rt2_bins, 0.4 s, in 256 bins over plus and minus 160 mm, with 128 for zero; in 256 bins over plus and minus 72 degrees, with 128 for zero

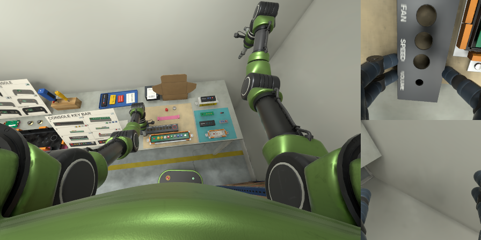R 859 -357 488, 70 -12 -71, 70 -12 71, 126, tips 0 -75 146, 12 74 147, -12 74 147. L 474 276 23, 2 0 -100, -99 -13 -1, 52, tips 0 35 145, 12 -35 147, -12 -35 146. Camera 98 1 1016, 43 1 -90, 2 -100 0

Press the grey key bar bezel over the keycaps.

0 128 128 128 128 128 128 0 128 128 128 128 128 128 128 128 128 133 129 128 128 128 128 179 128 128 128 128 128 128 128 128 128
